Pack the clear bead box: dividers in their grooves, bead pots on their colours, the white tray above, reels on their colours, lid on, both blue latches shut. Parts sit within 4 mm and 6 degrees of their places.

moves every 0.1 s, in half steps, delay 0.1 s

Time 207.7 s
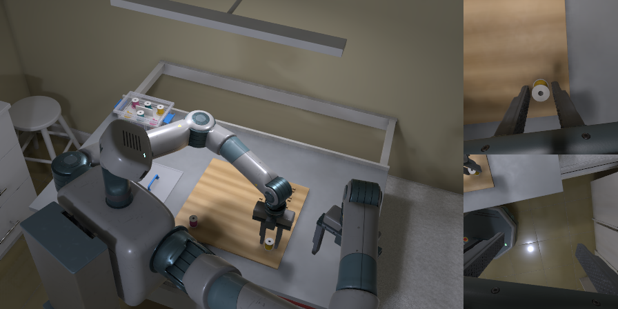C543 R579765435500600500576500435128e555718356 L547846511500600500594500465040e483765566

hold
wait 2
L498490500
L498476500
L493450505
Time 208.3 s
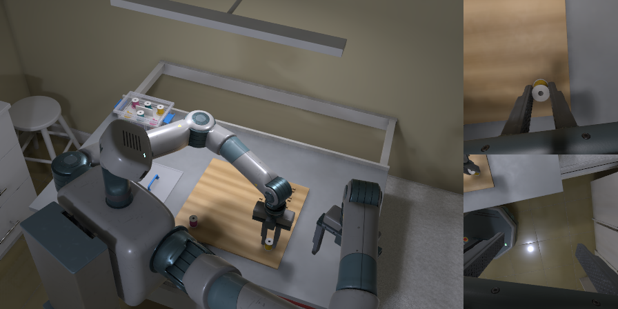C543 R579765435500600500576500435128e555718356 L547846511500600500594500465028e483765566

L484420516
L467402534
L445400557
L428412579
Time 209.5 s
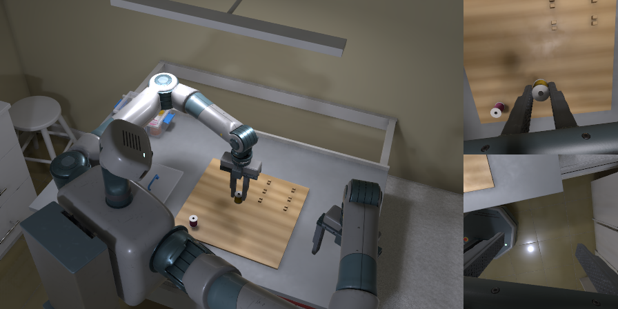C543 R579765435500600500576500435128e555718356 L518820543501600500594499465028e450750596

L397498613
L397498613
L397498613e365504543
L397498611e364500535
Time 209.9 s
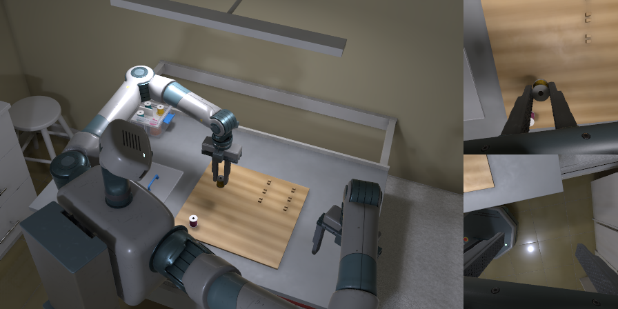C543 R579765435500600500576500435128e555718356 L502820561500600500594499465028e429750606

L395500610e363498527
L395500610
L395498610
L397498613
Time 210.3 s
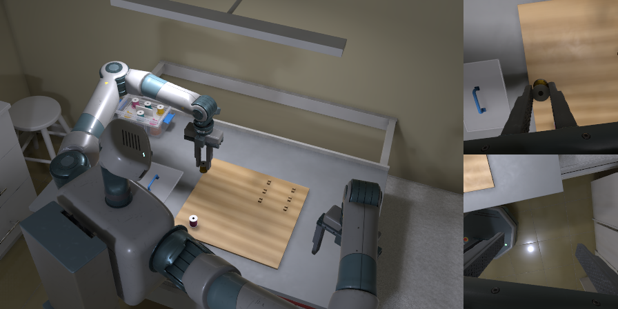C543 R579766435500600500576500435128e555718356 L486820578500600500594500465028e407751611

L397498613
L397500613
L397498611
L397498611e393502485
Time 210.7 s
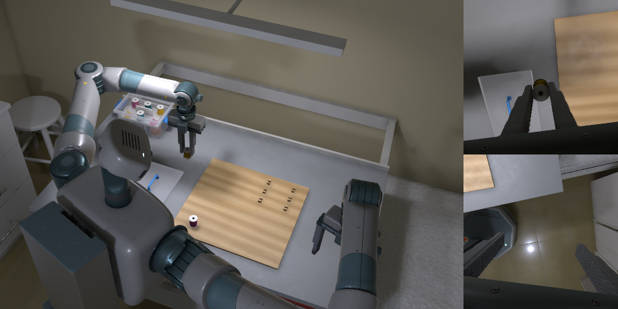C543 R579765435500600500576500435128e555718356 L470820596500600500594500465028e386752611

L397498611
L397498611
L397498611
L397498611
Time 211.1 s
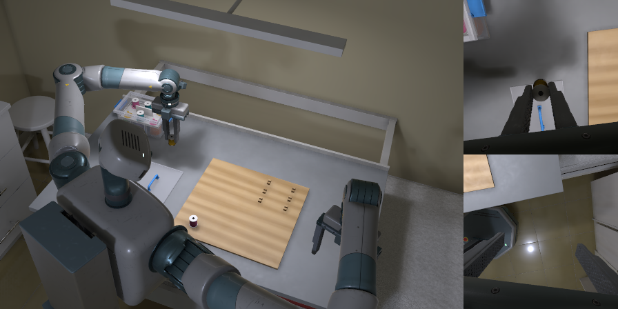C543 R579765435500600500576500435128e555718356 L454820614500600499594500465028e369753609

L397500611
L397500611
L397500611e448500481
L397498611
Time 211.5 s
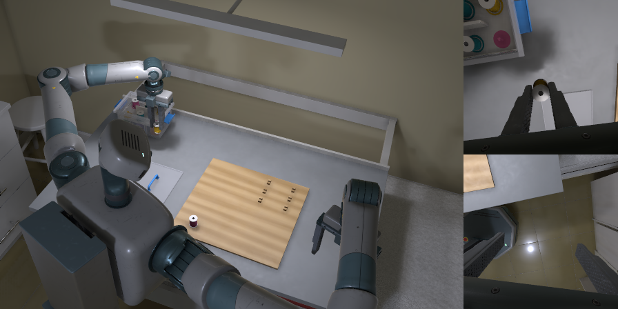C543 R579765435500600500576500435128e555718356 L438820631500600499594499465028e357755605

L397498611
L397498611
L397498611
L404498606
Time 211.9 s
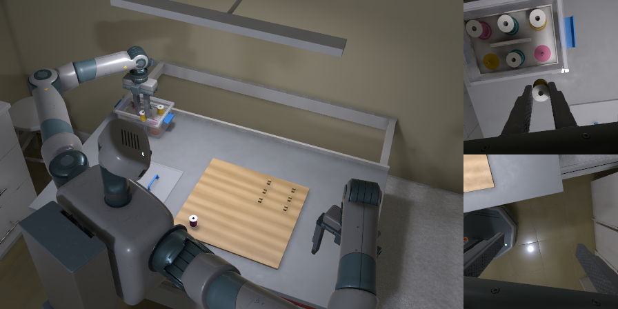C543 R579765435500600500576500435128e555718356 L422820649500600499594499465028e351755603

L412498595
L429498577
L448498555
L469498536
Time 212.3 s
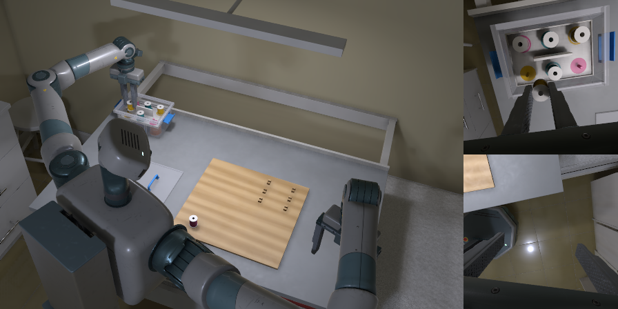C543 R579765436500600500576500435128e555718356 L408820665500600499594499465028e350756602

L483498518
hold
hold
hold
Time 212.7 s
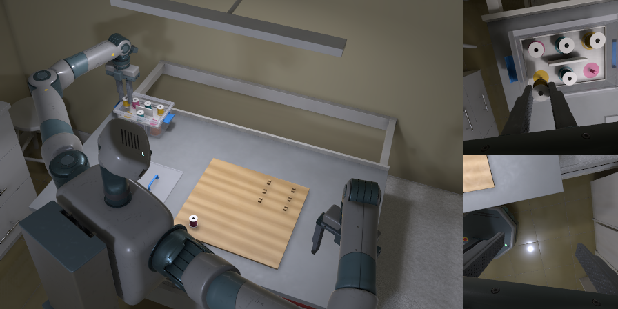C543 R579765436500600500576500435128e555718356 L404820669500600500594500465028e351756603

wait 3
L502496498
hold
hold
L500498498
hold
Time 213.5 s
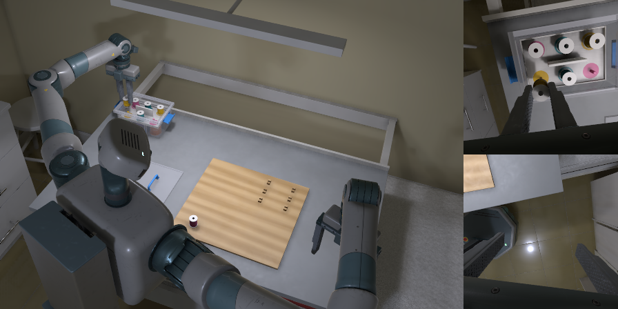C543 R579765436500600500576500435128e555718356 L404820669500600500594500465028e351756603

hold
L499512496500498500500
L499528496
L498544498
L498554498
Re502500502 L498554498e502512500
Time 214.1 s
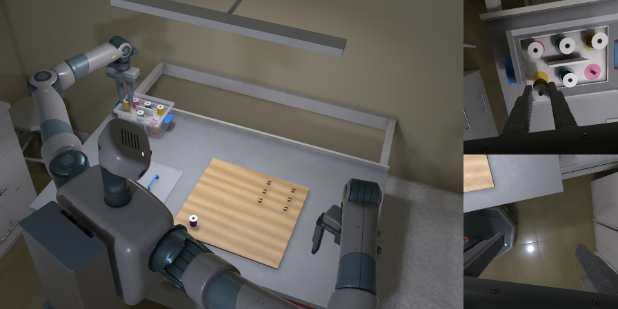C543 R579765435500600500576500435128e555718356 L404823669500600500594500466028e351757603

L498550498
L500538498
L500528498
L500516498
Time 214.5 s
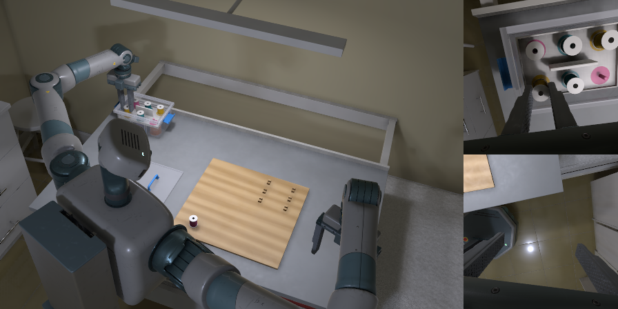C543 R579765436500600500576500435128e555718356 L404832669500600500594500466028e351759603

hold
L498502498
hold
hold
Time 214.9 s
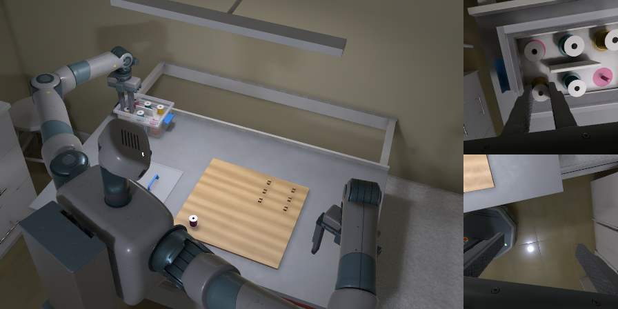C543 R579765435500600500576500435128e555718356 L404834669500600500594500466028e351760603

L498500498500500500510
L498500498500500500508
hold
hold
L500490500
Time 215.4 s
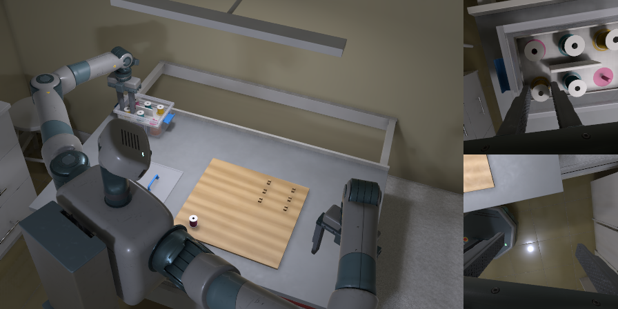C543 R579765436500600500576500435128e555718356 L404834669500600500594500466036e351760603

L500476500
L500456500
L500434498
L504428488500500500510
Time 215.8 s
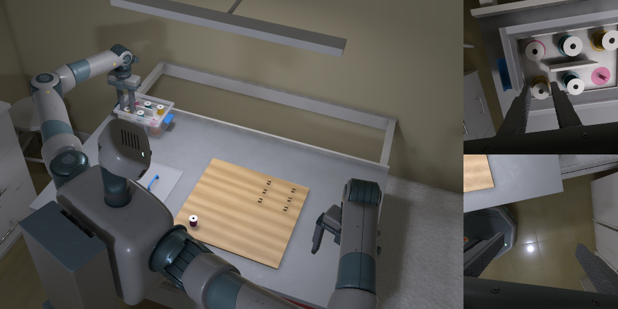C543 R579765436500600500576500435128e555718356 L404831669500600500594500466036e351759603

L512440473
L526462447
L544482417
L558494393
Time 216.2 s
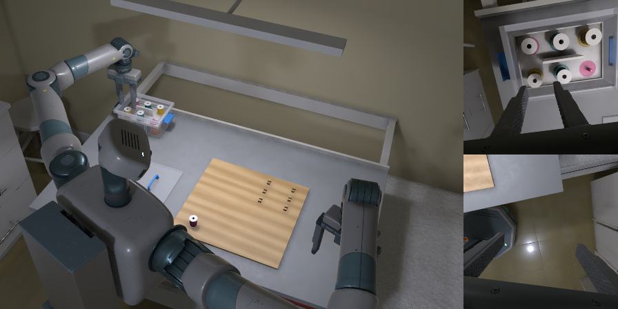C543 R579765435500600500576500435128e555718356 L407822665500600500594500466046e350756602

L566502378e479496489
L569506370
L569508368
L571510367
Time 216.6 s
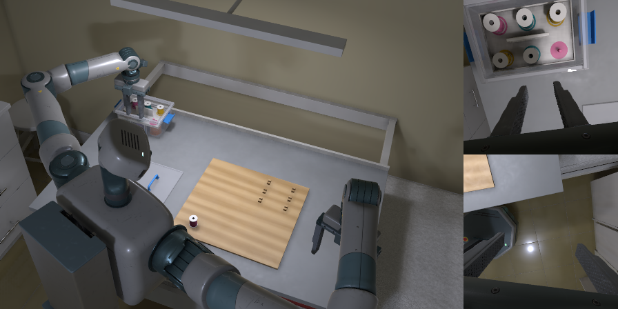C543 R579765435500600500576500435128e555718356 L417822647500600501594501466046e346756600

L571512367
L571512367
L571512367
L571512367e542500520
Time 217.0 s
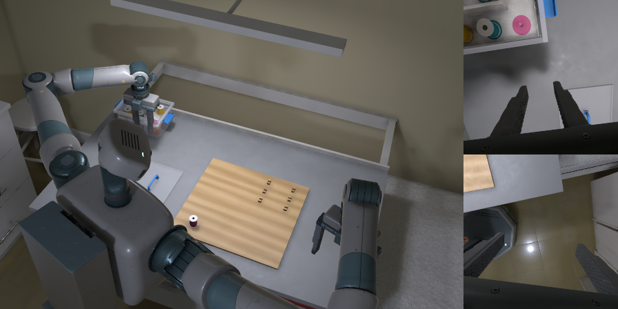C543 R579765435500600500576500435128e555718356 L429824626500600501594501466046e347757601

Re502496500 L572512365e551496523
L571512367e565494525
L571514367
L571512367
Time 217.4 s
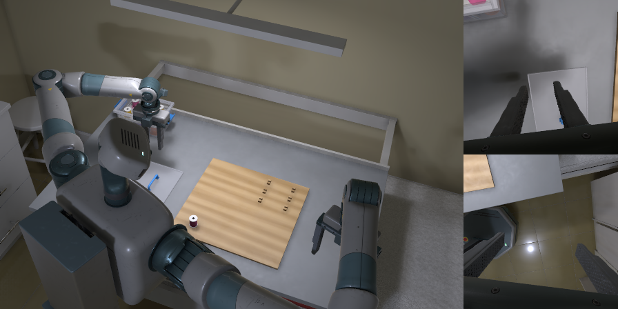C543 R579766435500600500576500435128e556718356 L440826606500600501594501466046e354756604

L571512369
L569512368
L569512368
L569512368e630502523
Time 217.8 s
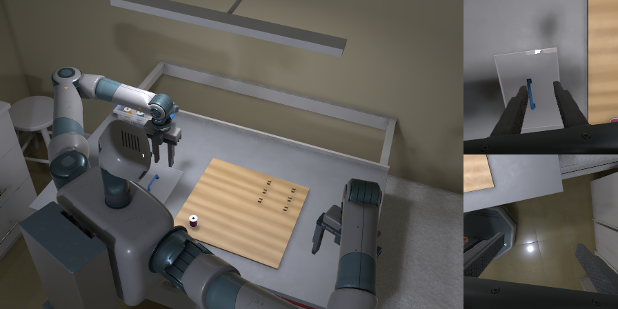C543 R579765435500600500576500435128e555718356 L452828585500600501594501466046e369757609

L571512369e641504518
L571512369e652504509
L571514367e662510501
L569512368e667514489
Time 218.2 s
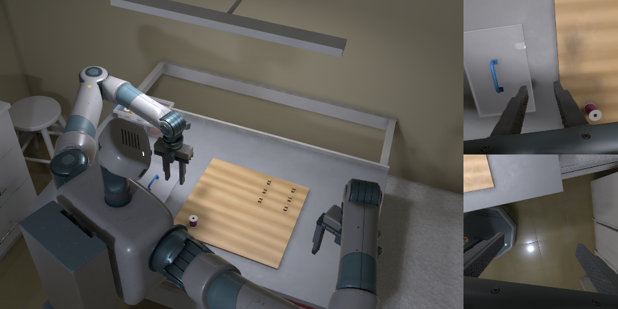C543 R579765435500600500576500435128e555718356 L464830565500600500594500466046e391757612

L569512368e669512479
L564510376
L558510387
L547508408
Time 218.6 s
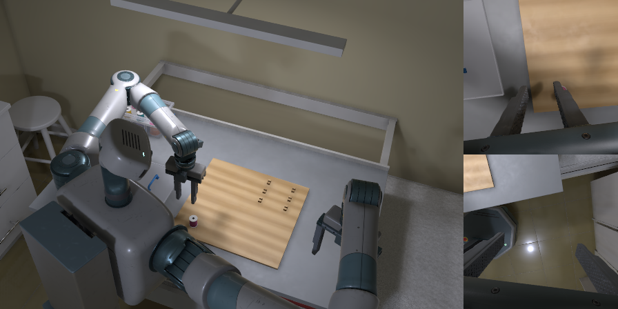C543 R579766435500600500576500435128e555718356 L475833545500600500594501466046e418759610

L534506432
L520504458
L509500479
L501498490
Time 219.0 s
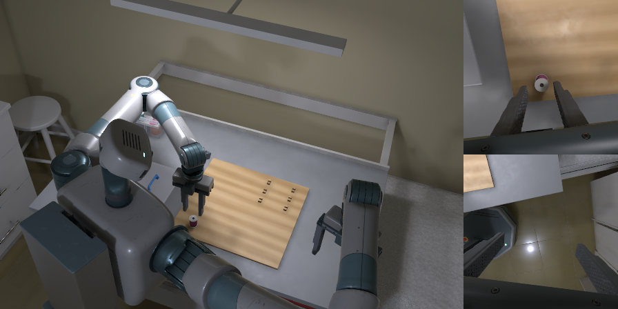C543 R579765435500600500576500435128e555718356 L481834534500600500594501466046e434761605

L499498496
hold
hold
hold
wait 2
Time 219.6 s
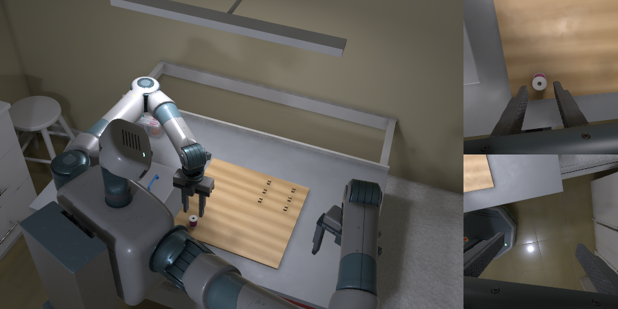C543 R579765435500600500576500435128e555718356 L481834533500600500594500466046e435761604

L495500503
hold
hold
hold
L496498499
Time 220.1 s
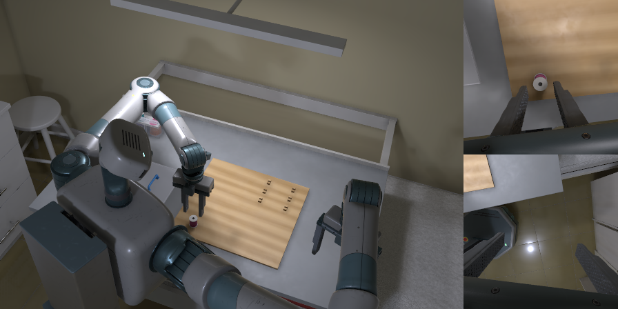C543 R579765435500600500576500435128e555718356 L481834534500600500594500466046e434761605

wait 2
L496512499
L496528499
L496550499500502498500
L496562499e498544498
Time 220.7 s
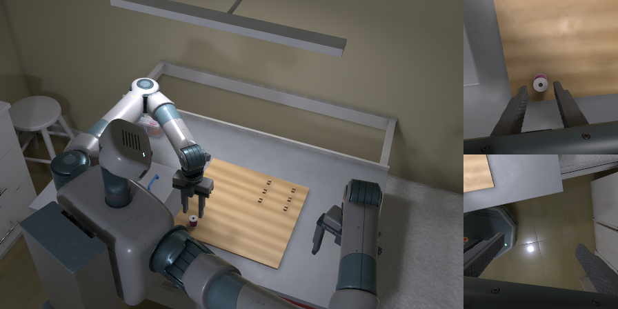C543 R579765435500600500576500435128e555718356 L481836534500600500594500466046e434762605

L496556499
L496542499
L498524500
L498512500
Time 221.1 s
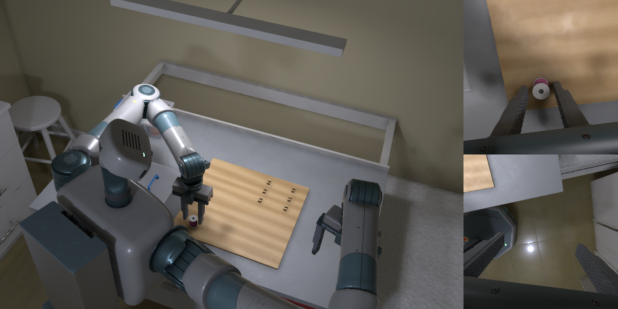C543 R579765435500600500576500435128e555718356 L480845534500600500594500465046e434769604

hold
L498500500500500500494
hold
hold
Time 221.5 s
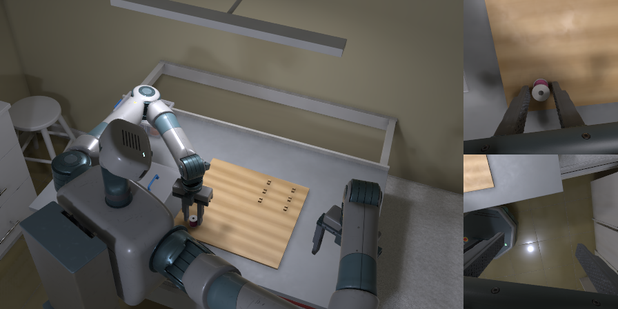C543 R579765435500600500576500435128e555718356 L480846534500600500594500465040e434770604

hold
L496498499500500500460
hold
hold
hold
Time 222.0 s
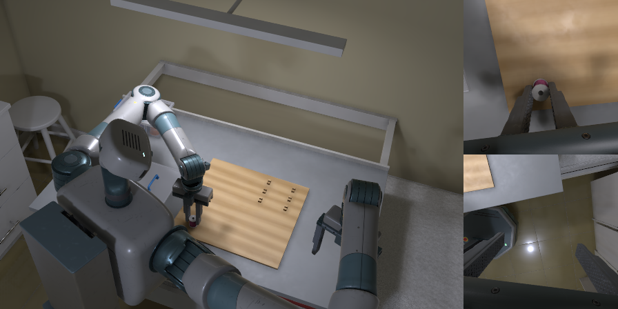C543 R579765435500600500576500435128e555718356 L480846534500600500594500465028e434770604

L498496500
L498484500
L497466504
L492434515
L486408530
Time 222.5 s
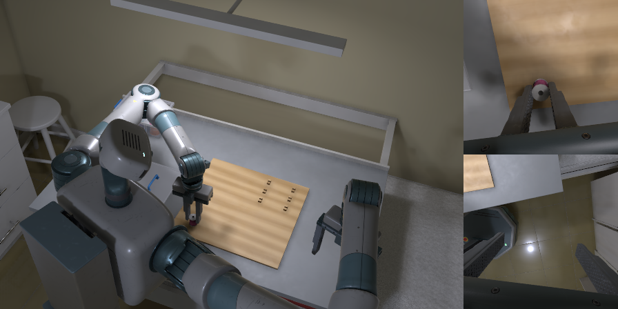C543 R579765435500600500576500435128e555718356 L480843534500600500594500465028e434768604

L475398561e428420526
L463404588e392426533
L454422613e364444533
L448440626e353460528
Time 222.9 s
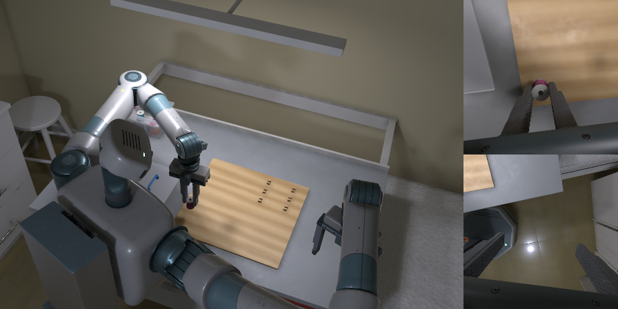C543 R579765435500600500576500435128e555718356 L477828544501600500594499465028e425757608

L444458636e346474520
L444468639
L444480641
L444484641
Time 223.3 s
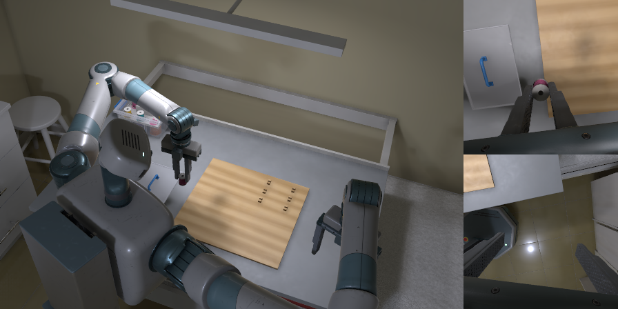C543 R579766435500600500576500435128e555718356 L469821565500600499594499465028e400752612

L441492643
L441496643
L441498645
L441498643e415502484
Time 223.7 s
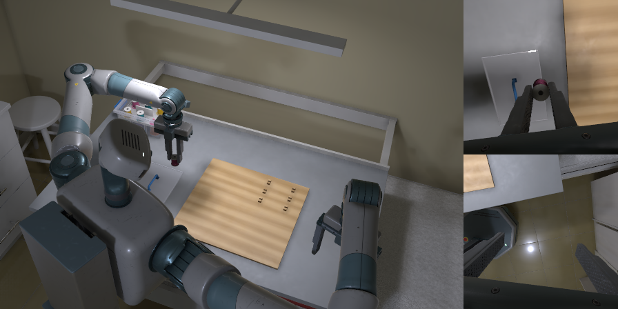C543 R579765435500600500576500435128e555718356 L460820587500600499594499465028e380753611

L443498643
L443498643
L443498643
L443500643
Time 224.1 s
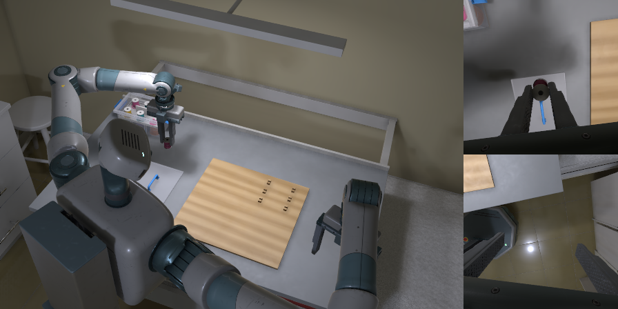C543 R579765435500600500576500435128e555718356 L451820610500600499594499465028e367754608

L443498643502498500500
L443498643
L443498643
L444500639e502500500
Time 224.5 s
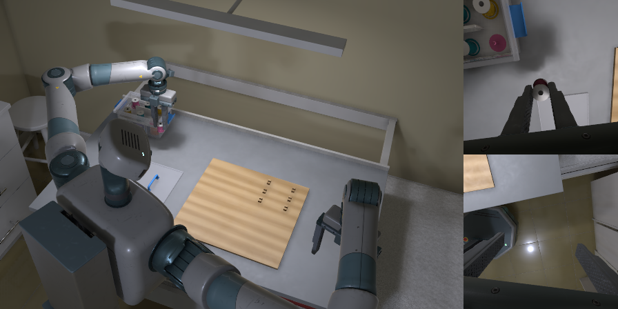C543 R579765435500600500576500435128e555718356 L442820633500600499594499465028e361755607

L449500630e514496504
L455498615
L465498588
L475498561
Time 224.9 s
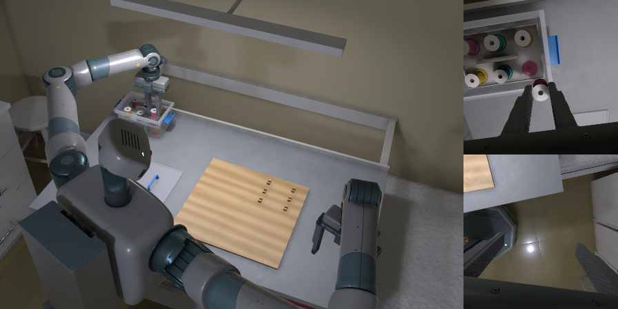C543 R579765436500600500576500435128e555718356 L434820653501600499594499466028e362755607

L487498535
hold
hold
hold
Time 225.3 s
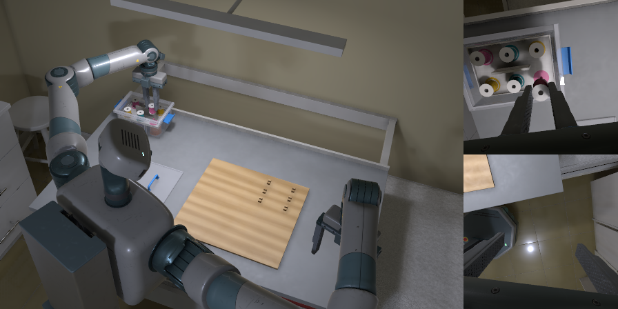C543 R579765435500600500576500435128e555718356 L432820659500600500594500466028e364755607

hold
L498498498
hold
L501498496
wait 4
L499512496
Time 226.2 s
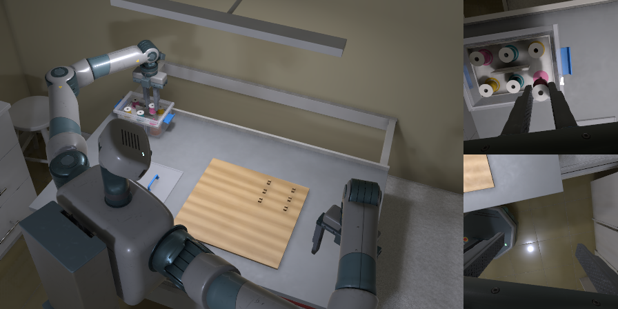C543 R579765435500600500576500435128e555718356 L432820659500600500594500466028e364755608

L499528496
L499544496
L498552498
L498552500
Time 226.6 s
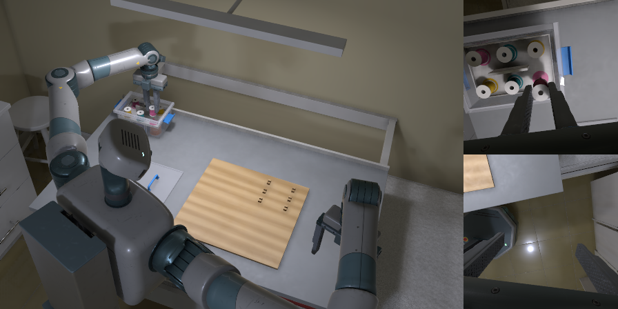C543 R579765435500600500576500435128e555718356 L432823658500600500594500466028e364757608

L498548500
L498540500
L498530498
L498518498
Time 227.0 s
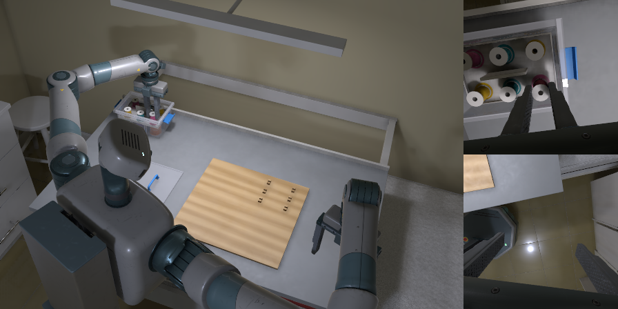C543 R579765435500600500576500435128e555718356 L432831659500600500594500466028e364760608

hold
hold
hold
L498502498500500500510
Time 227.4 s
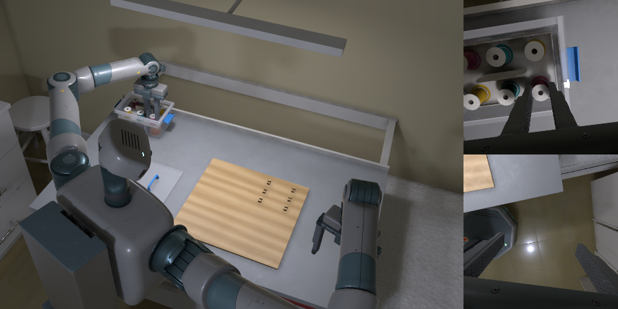C543 R579765435500600500576500435128e555718356 L432834659500600500594500466028e364761608

L498502498500500500508
hold
hold
L500490498
L500476498
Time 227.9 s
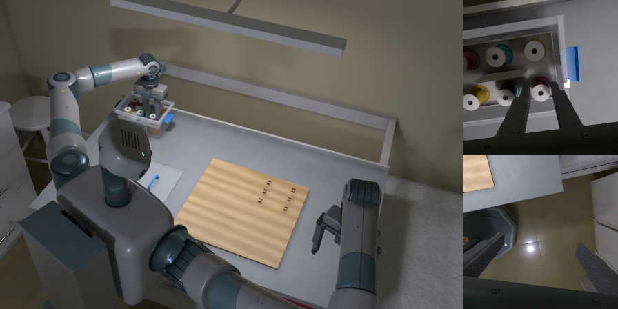C543 R579765436500600500576500435128e555718356 L432834658500600500594500466036e364761608

L500456500
L498436500
L499432492500500500492
L499444478
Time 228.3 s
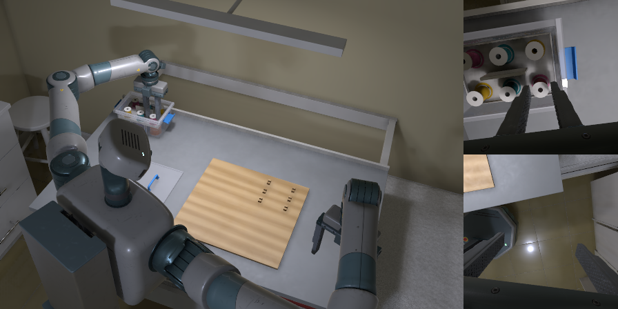C543 R579765436500600500576500435128e555718356 L432829659500600500594500466036e364759608

L503466452
L505490422e469492490
L507508394500502500500e460498486
L508520374e460504486
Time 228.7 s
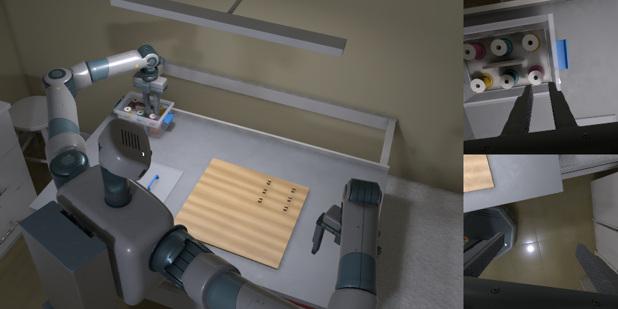C543 R579765435500600500576500435128e555718356 L433823653500600500594500466028e361757607

L509526364e464510487
L510530360e467510487
L510532360
L510532358
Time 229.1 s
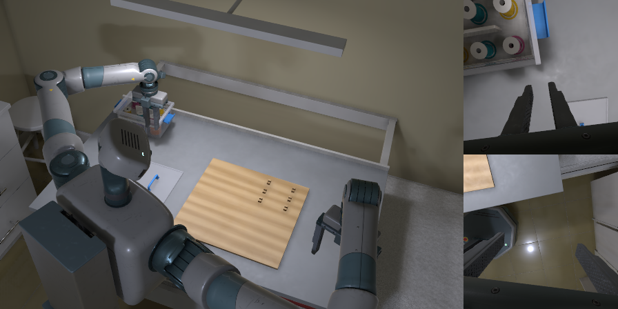C543 R579765435500600500576500435128e555718356 L435826633500600501594500465028e354757604

L510532358
L508534358
L508534358498502500500
L510534358
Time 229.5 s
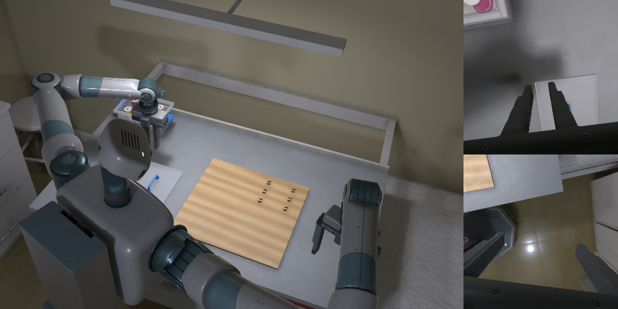C543 R579765435500600500576500435128e555718356 L437831611500600501594500465028e352759603

L509532368e527514510
L507528380e529510512
L506522404
L504516430
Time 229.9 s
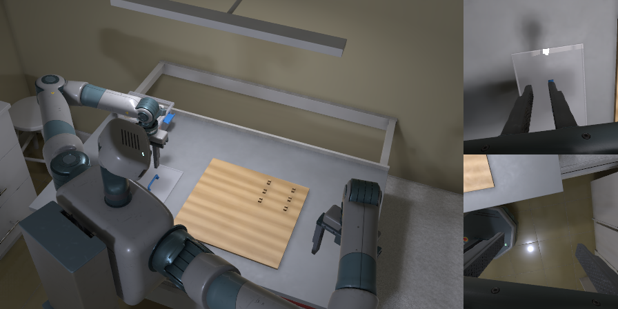C543 R579765435500600500576500435128e555718356 L438837590500600501593500464028e355762604

L502508456
L499504476
hold
hold
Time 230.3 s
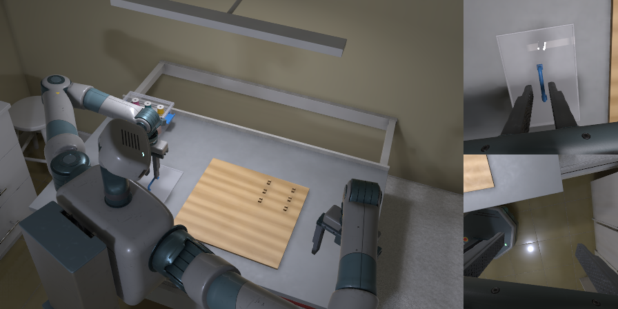C543 R579765435500600500576500435128e555718356 L439839581500600500593500464028e358763606

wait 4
L498500500
hold
hold
L500514500
L502530500
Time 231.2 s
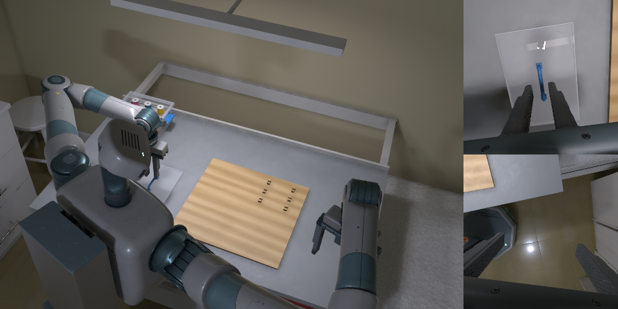C543 R579765435500600500576500435128e555718356 L439839581500600500593500464028e358763606

L502550500
L500560500
L498556500
L498542498
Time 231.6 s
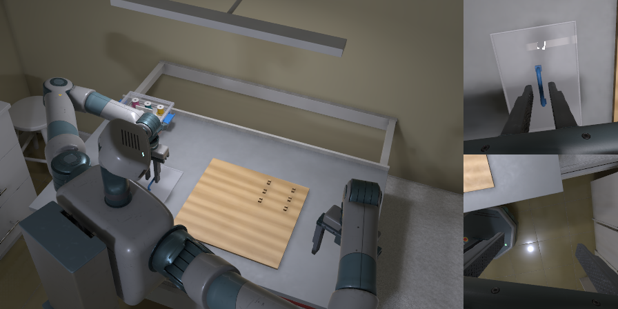C543 R579765435500600500576500435128e555718356 L440845581500600500593500464028e359766606

L498524498
hold
hold
L498504498500500500490
